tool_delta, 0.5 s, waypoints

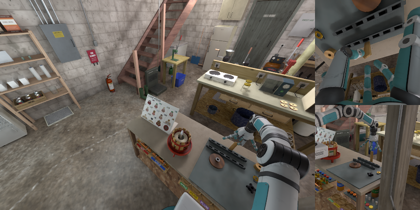R 656 781 452, -1 100 0, 42 0 91, 36, tips 0 -26 146, 113 -36 130, 15 21 146, -15 21 146, -111 -36 131. Base. Camera 954, 0 66 75, 100 0 0

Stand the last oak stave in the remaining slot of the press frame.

R499500511499499492493t500504500i499500500m498496500r502496500l498499499 B500500500
